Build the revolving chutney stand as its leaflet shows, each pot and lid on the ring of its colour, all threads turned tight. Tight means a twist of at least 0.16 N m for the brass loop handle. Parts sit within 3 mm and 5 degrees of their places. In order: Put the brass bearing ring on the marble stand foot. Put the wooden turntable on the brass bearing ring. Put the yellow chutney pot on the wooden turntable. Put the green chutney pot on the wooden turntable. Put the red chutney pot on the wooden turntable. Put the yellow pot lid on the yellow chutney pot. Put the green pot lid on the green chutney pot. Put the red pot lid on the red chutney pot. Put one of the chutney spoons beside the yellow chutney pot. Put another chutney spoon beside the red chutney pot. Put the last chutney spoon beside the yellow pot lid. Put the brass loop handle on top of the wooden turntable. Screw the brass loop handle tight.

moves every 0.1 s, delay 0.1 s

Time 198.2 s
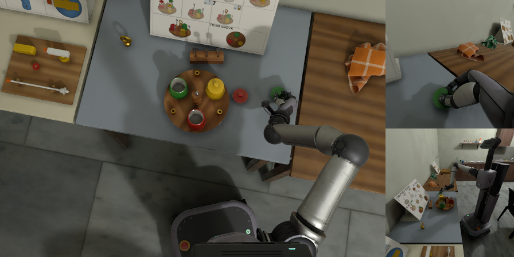C579 R572847350475569568594500535004t513528605i513552606m505536562r492534556e596759286

Rt501515495i502486495
Rm500500497
Ri502487495m500500497r500500498
R499498499r500500498
R499490499m500500497r500500498
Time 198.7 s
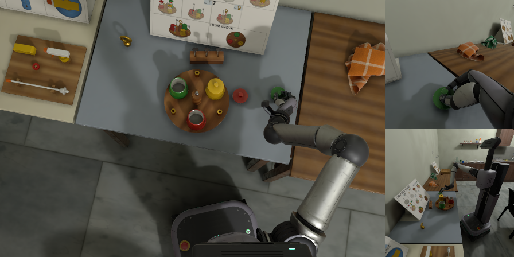C579 R572847350475569568594500535002t513529604i513551605m506536558r492534552e596759286

R497479500
R491464500500501501500m500500497r500500498
R482454500500502500500
R469449500500503500500
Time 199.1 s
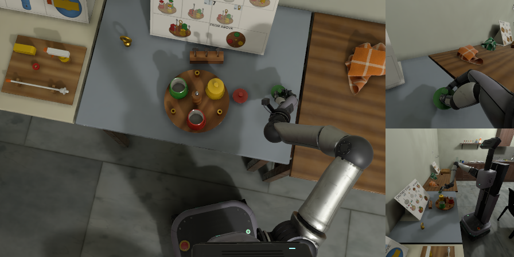C579 R570840350475569568594500535003t513529604i513550605m506537555r492534550e597755284

R458451500500503500500m500501498r500501498
R448456500500504500500
R443462500499504500500e465482508
R439467501500504500500
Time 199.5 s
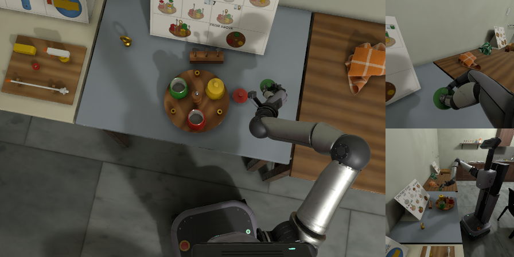C579 R559825350477569569595500531003t513529604i513550605m506537553r492535548e591745283

R436471501500504500500r500501499
R435474500500505500500
R433477500500505500500
R433480499500505500500
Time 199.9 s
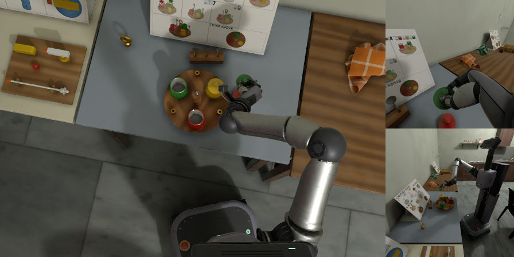C579 R535814350482569570597500525003t513529604i513550605m506538553r492536547e576741287

R432481500500504500500
R432484500500504500500
R432487500500505500500
R435492499500505500500
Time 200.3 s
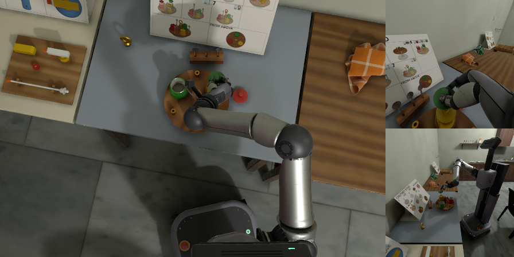C579 R512808350486570570598500520003t513529604i513550605m506538553r492536547e557742288

R439497499501504501500
R449503499501503501500
R459508500501502500500
R469514499500502500500
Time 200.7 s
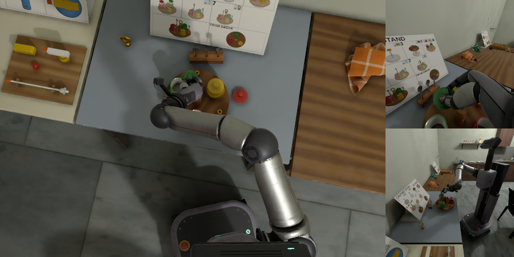C579 R492807350489569571599501514003t513529604i513550605m506538553r492536547e538749287

R476520499
R484524499
R491524499
R497518500501500500500
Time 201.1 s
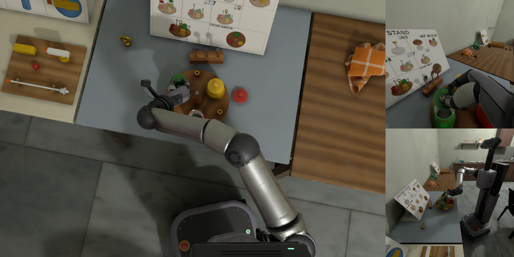C579 R484814350490570571599500513003t513529604i513550605m506538553r492536547e528757286

R499510499
R500504499
hold
hold
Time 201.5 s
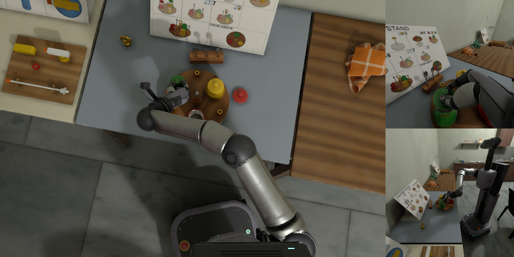C579 R484818350490569571599500513003t513529604i513550605m506538553r492536547e526761286

hold
hold
hold
R501499499
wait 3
R500503499
R501507498500501501500
R500511498
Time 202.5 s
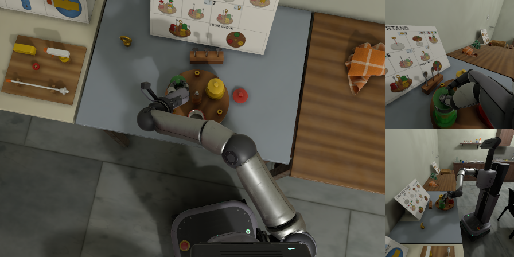C579 R484819350490569572599500513003t513529604i513550605m506538553r492536547e526761286

R500511498
R500509499
R500505499
R500502499
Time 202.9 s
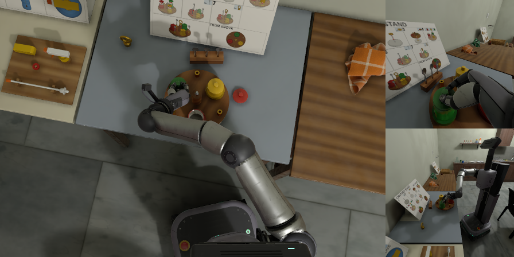C579 R484822350491569571599501512003t513529604i513550605m506538553r492536547e526763286

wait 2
Rt501507498i501494498
Rt499500500i500500501
Rt500498500i500501500
Ri500501500
hold
R500500500
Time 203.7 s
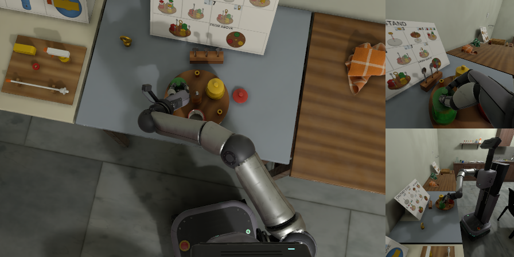C579 R484823350490569572599501512006t513526605i513552605m506538553r492536547e526764286

R500495499t500493500i500507500m500500502r500499502
R500487496t499492500i499508500m500499504r500499504
R502474495500499500500i499508500r500498505
R506463495t500498500i500502500m500499506r500499505
R520464497500496500500i500499500m500500505r500499505
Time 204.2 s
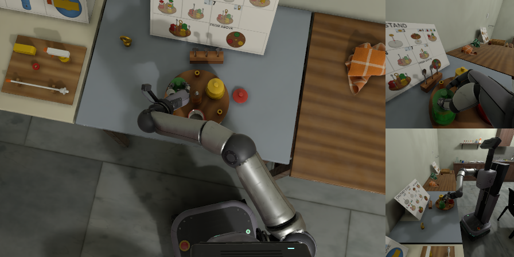C579 R484820349490569571599501512016t512520605i513559605m506537556r492534550e527761286

R540476498499492500500m500500505
R558490498499488499500m500500502
R568502497499486499500m500500502
R569508496499485499500
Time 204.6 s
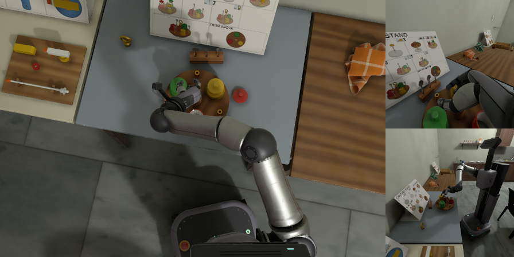C579 R495811349485570570598501520015t513520605i513559605m506536561r492533555e540749288

R568513496499485500500
R566519496499486500500
R563525496499487499500
R554529496499488499500e551506496
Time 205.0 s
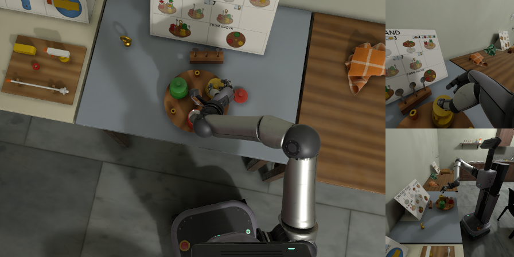C579 R518814348473570566593501537015t513520605i513559605m506536562r492534555e564741288

R542531496499490499500e539512499
R530531497499493500500
R521531498499495499500
R515530499
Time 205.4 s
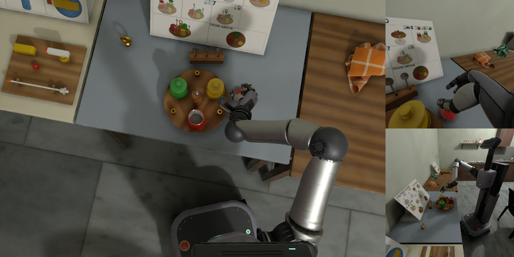C579 R534825347465571561587500549015t513520605i513559605m506536562r492534555e578744288

R510531499500498500500
R507531499500499500500
R504530499
R501524499
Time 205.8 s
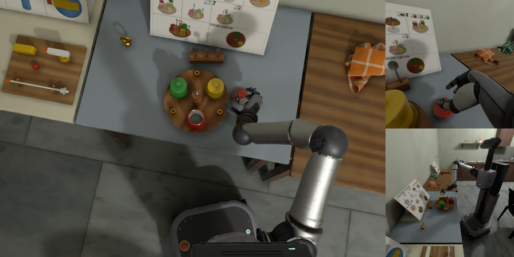C579 R539836347463571560586501552015t513520605i513559605m506536562r492534555e580750290

R500515499
R499507499
hold
hold
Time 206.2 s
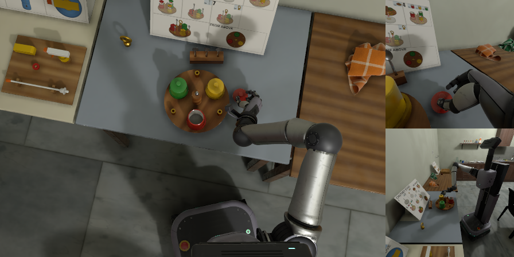C579 R539842347464571560586500552015t513520605i513559605m506536562r492534555e578755292

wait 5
R498499500
hold
hold
R499499499
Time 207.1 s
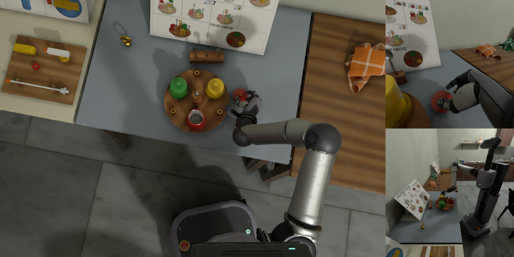C579 R539843347464571560586500552015t513520605i513559605m506536562r492534555e578755292

hold
R499501499
R498505501
R497508502
R497509503
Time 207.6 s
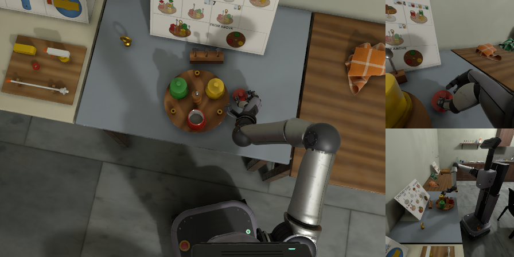C579 R539844347464571560586500552015t513520605i513559605m506536562r492534555e578756293

R497508502t500505500i500495500
R498506501
R498503500t500505500i500495500
Rt500504500i501495500
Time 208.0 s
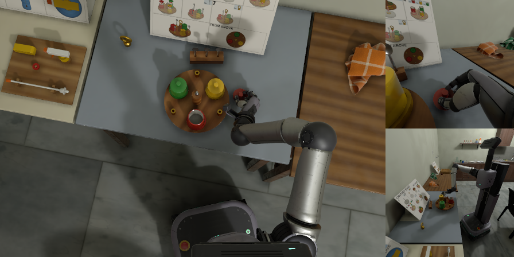C579 R538846348464571560586500552009t513524605i513555605m506536562r492534555e576758294

R499500499t500504500i501495500
R499500499t500504500i501495500
Ri500499500
Rt500505498i500494498m500500499
R499500500t500510497i501489496m500500497r500500498
Rt501514495i502485494
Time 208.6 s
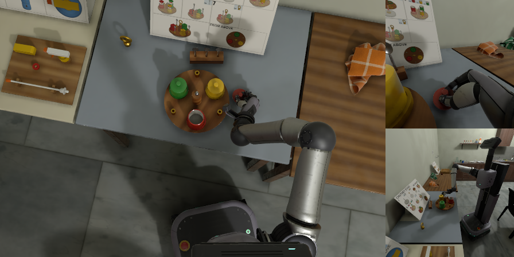C579 R538847348464571560586500552004t513527605i513551606m506536562r492534555e576759294

Rm500500497r500500497
Rt501514495m500500497
R500495499r500500498
R500487499m500500497r500500498
R499474498
R497462496m500500497r500500498
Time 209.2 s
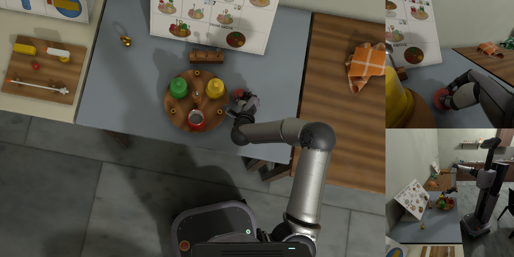C579 R538846348464571560586500552003t512528604i513550605m506537557r492534551e576758294

R492454490501499500500
R487450482501498500500m500500498r500500498
R479456472500497500500
R470467463500496500500
